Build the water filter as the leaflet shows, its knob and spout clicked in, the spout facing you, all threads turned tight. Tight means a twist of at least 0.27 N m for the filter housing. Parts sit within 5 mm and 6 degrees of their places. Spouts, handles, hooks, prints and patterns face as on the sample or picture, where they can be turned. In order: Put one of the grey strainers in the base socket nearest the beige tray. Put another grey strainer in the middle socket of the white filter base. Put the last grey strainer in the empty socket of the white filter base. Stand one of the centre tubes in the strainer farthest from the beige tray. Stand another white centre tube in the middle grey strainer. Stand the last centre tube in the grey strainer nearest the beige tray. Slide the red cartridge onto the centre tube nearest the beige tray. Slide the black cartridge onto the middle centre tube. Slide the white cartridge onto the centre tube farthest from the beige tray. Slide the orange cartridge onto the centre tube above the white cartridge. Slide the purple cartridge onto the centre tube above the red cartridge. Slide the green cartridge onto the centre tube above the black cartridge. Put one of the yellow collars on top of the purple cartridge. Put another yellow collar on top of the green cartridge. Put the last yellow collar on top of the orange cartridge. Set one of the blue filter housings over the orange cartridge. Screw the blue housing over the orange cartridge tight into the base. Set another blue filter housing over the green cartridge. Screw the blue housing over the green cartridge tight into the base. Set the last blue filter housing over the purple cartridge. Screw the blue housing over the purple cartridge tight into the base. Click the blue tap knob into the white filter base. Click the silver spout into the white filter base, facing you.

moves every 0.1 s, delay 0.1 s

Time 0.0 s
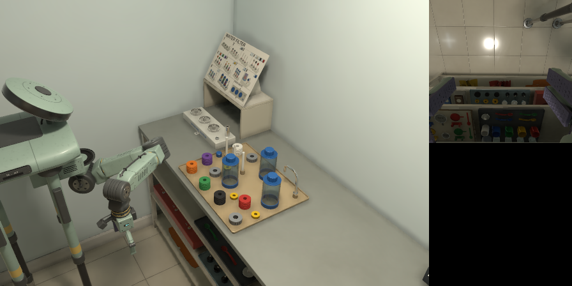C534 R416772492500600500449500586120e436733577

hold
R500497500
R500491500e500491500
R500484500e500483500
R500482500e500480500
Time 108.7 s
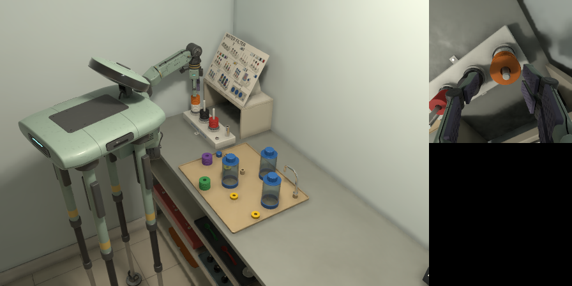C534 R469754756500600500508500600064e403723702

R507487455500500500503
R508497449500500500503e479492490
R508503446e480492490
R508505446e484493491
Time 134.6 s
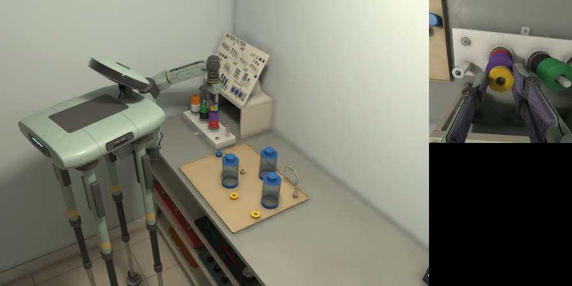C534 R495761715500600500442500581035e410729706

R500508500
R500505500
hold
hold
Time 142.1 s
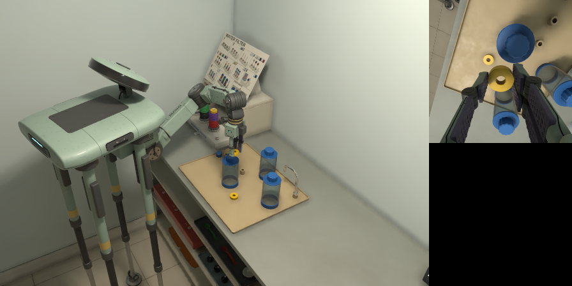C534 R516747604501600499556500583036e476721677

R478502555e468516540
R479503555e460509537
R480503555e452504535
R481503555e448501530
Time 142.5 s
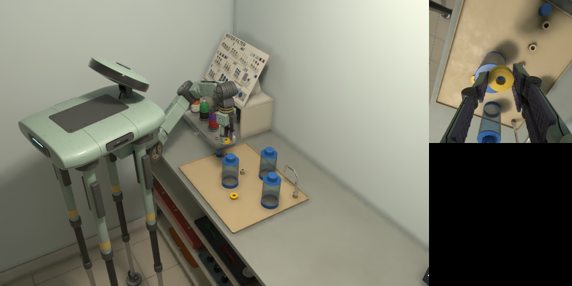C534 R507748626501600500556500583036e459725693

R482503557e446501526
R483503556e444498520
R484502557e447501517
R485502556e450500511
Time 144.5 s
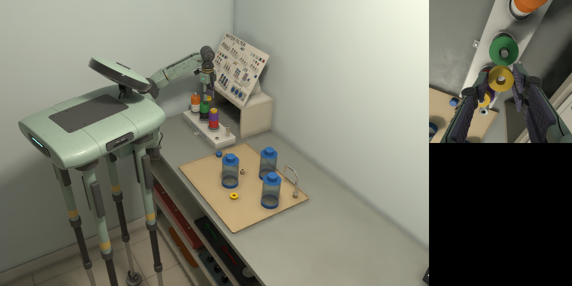C534 R487753734500600500556500583036e410729706

hold
hold
hold
R495502504
R489505508e490497498
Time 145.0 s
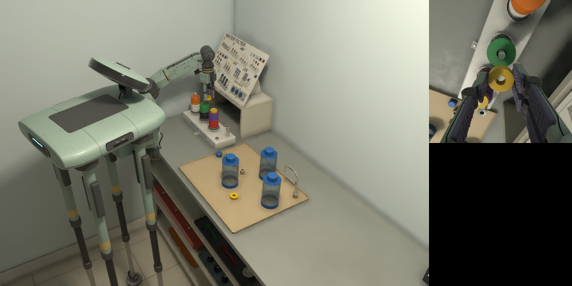C534 R487753734500600500556500583036e410729706

R486508511e486493495
R487510510e486496496
R493510506
R498511502
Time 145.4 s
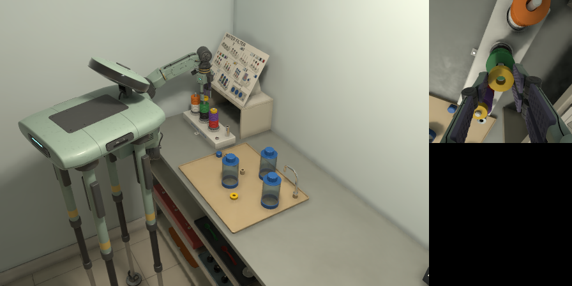C534 R482756738500600500556500583036e404728705

R500512500
R500513499
R500512500
R500509500
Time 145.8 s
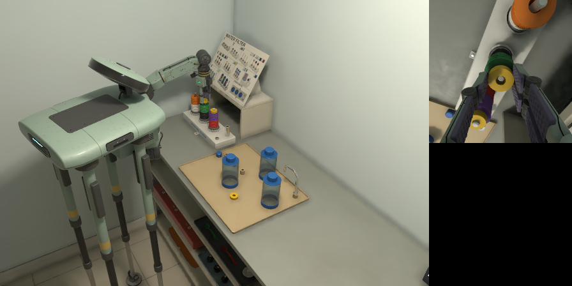C534 R482761738500600500556500583036e403731706

R500504500
hold
hold
R500502500500500500512
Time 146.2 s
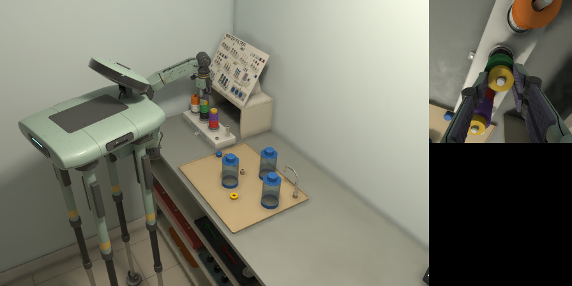C534 R482763739500600500556500583036e403732706

hold
R500501500
R500498500
R500490500
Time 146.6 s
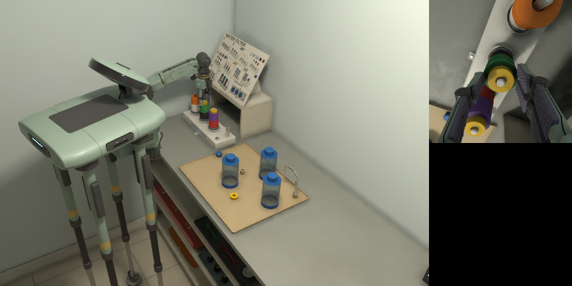C534 R481763739500600500556500583048e403732706

R501481498e504488496
R503471488500499500500e506482494
R506466476500497500500e505480492
R509475462500495500500e502483493
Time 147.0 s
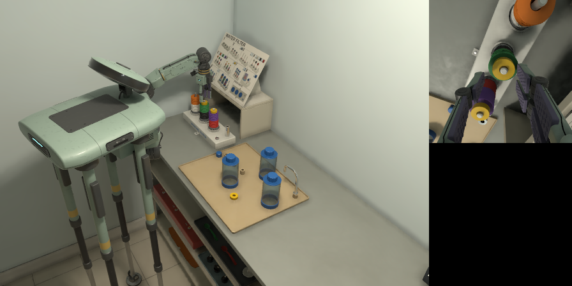C534 R483752734500600500555500584048e405726704

R511489452500494500503e498488494
R512498447500493500500e498491495
R513500444499492500500e500490495
R514501442499492500500e503488494
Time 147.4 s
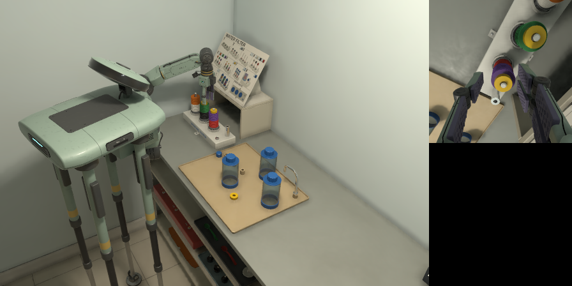C534 R488749713500600501546499589051e404721701

R514501442499492500500e506487494
R514501443499493500500
R514500442499493500500e517498501
R513501444499493500500e521501502
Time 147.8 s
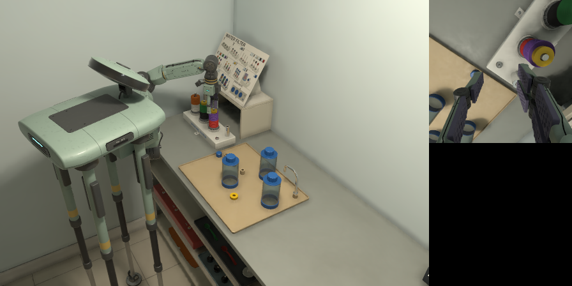C534 R493749689500600501536499593051e408717700

R513501445499493500500e526503504
R513500444499492500500e529499501
R514500443499492500500e534501501
R514501443499493500500e540504500
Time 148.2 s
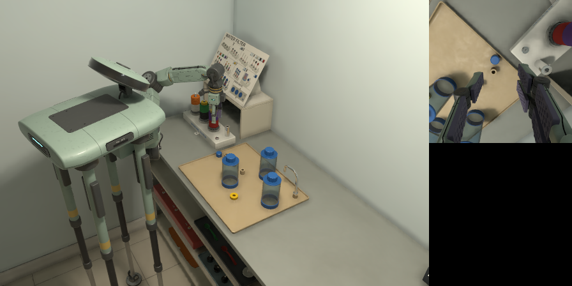C534 R499750666500600501526499597051e420716700

R514501443499493500500e542502496
R514501444499493500500e543499492
R513500445499493499500e544499489
R514500443499492499500e549502487
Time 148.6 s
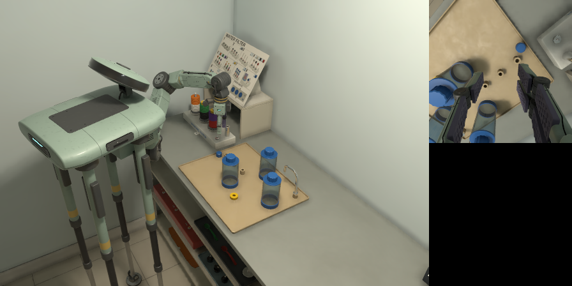C534 R505750642500600500516500599051e438716697

R514500443499492500500e552504483
R514500444499493500500e551503478
R513500445500493500500e550504474
R513501445500493500500e546500469
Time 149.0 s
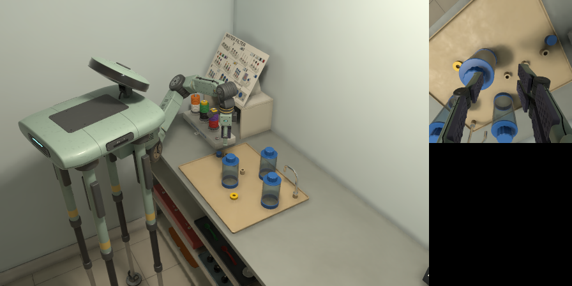C534 R510750618500600500505500600051e460717688

R513501445499493500500e544502467
R513505444499492499500e540500464
R512512448500493499500e537506466
R510528459500494499500e533517475
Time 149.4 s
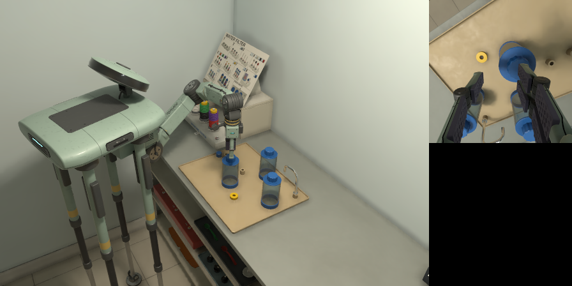C534 R515752596500600501495499600051e477718673

R508543471
R505553484499498500500
R502556491
R501557495499499499500e508523506
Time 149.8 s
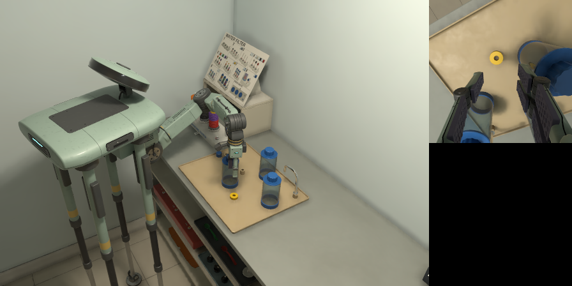C534 R518772587500600501491499600051e486728670

R501554496e506520505
R501541497
R501526497
R500512499
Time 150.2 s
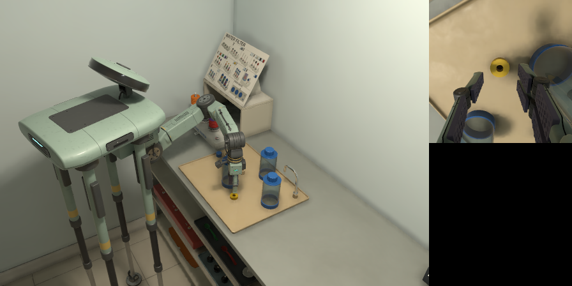C534 R518790585500600500490500600051e489735671

R500504500
hold
hold
R500504500
R500510500
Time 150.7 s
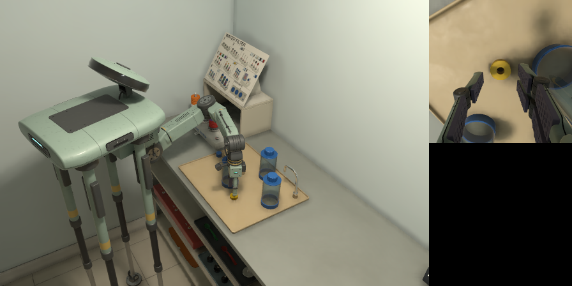C534 R518791585501600500490500600051e489735671

R501517500500499501500
R501521500
R500520500500500500500
R499513500500500500479e501503500
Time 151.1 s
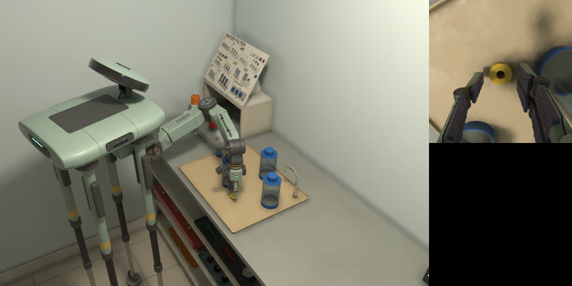C534 R519798585500600500489500599051e490739671

R500507500500500500500
hold
hold
R500500500
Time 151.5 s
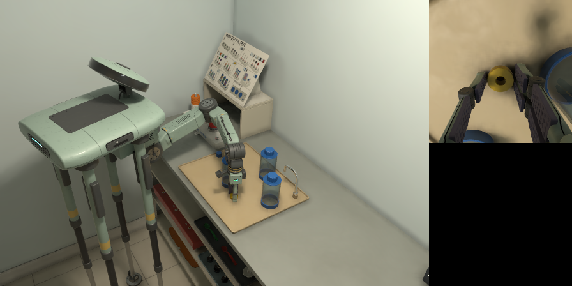C534 R518801585500600500490500599035e490740671

hold
hold
hold
hold
R500492500
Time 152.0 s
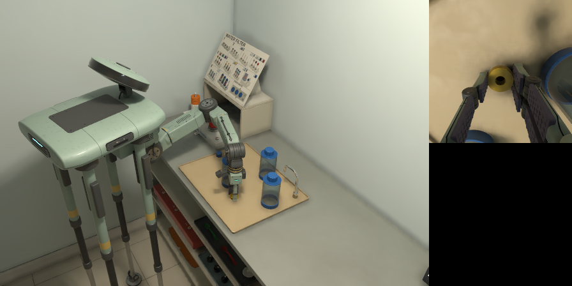C534 R518801585500600500490500599035e490740671

R500481501
R499465503
R498453505e491478501
R499445506e489474500
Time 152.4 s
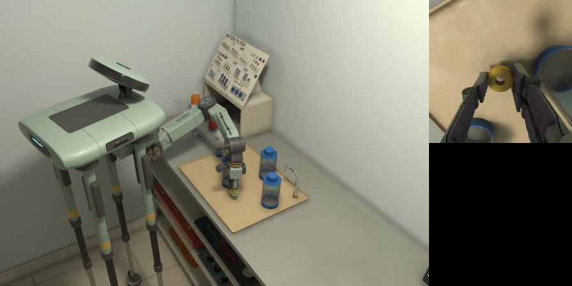C534 R518788587500600500490500599035e488734672

R499443506e489474498
R498443507e490476497
R498443509e489477498
R496450518e486481504
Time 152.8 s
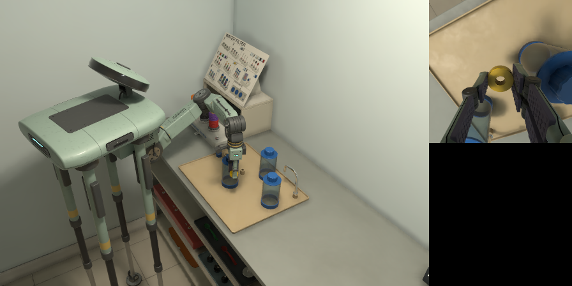C534 R517764590500600500490500599035e483724671

R493456529
R490471542
R488484551
R487494555
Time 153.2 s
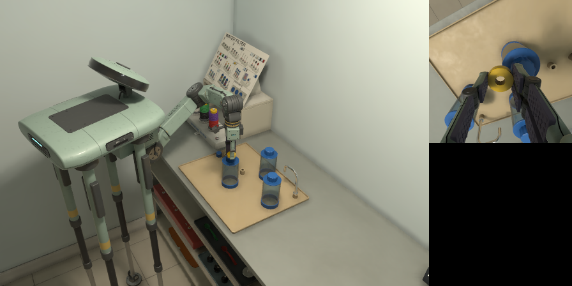C534 R513750608500600499490501599035e474722680

R486497557
R486498556e459505533
R487497556e452499530
R486497556e454502526
